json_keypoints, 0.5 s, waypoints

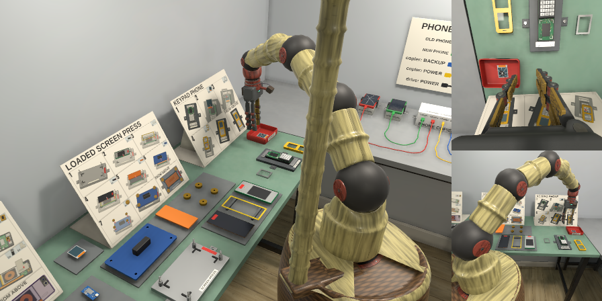R 794 -57 963, -7 -6 -100, -64 77 0, 46. Base. Camera -558 570 1749, 80 -29 -53, -34 -94 0
{"arm": {"points": [802.3, -49.5, 1082.2, 815.2, -82.0, 962.8, 773.0, -31.5, 962.6]}, "base": [0.0, 0.0, 0.000]}

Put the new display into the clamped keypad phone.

{"arm": {"points": [691.0, 122.1, 1081.3, 702.3, 86.9, 962.1, 658.2, 139.6, 962.2]}, "base": [0.0, -0.1, 0.000]}
